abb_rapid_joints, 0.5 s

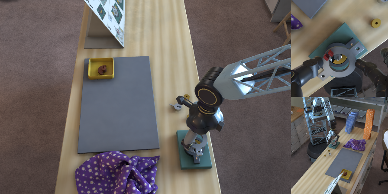R joints 0 33 -1 108 0 39 97, 696 -9 91, 1 0 -100, -13 -99 0, 67, tips 0 -47 176, 30 96 176, 0 44 178, -30 95 177. Torso joints 481. Camera 583 498 952, 33 -51 -80, -83 -56 2
MoveAbsJ [0.1,33.0,-0.9,107.5,0.4,38.9,96.6], vmax, fine, tool0;
g_MoveTo 67.4;
Set_thumb [0.0,-47.1,175.7];
Set_index [30.3,95.8,175.8];
Set_middle [0.0,43.6,177.9];
Set_ring [-30.3,94.7,176.6];
Set_torso [480.7];

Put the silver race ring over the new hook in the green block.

MoveAbsJ [-0.1,33.7,-0.7,107.9,0.7,38.1,96.7], vmax, fine, tool0;
g_MoveTo 52.7;
Set_thumb [0.0,-31.7,173.7];
Set_index [30.3,95.2,176.1];
Set_middle [0.0,19.6,172.9];
Set_ring [-30.3,94.6,176.6];
